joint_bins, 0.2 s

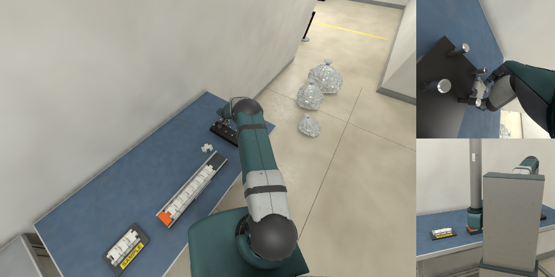R joints 7 73 66 -3 -38, 784 -103 878, 16 -39 -91, 93 37 0, 25, tips 15 18 124, 15 73 125, 6 44 71. Torso joints 768. Base. Camera 13 159 1713, 60 -12 -79, -19 -98 0

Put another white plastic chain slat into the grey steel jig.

128 121 133 130 130 24 128 132 128 129 124 128 128 128 126 128 128 128 128
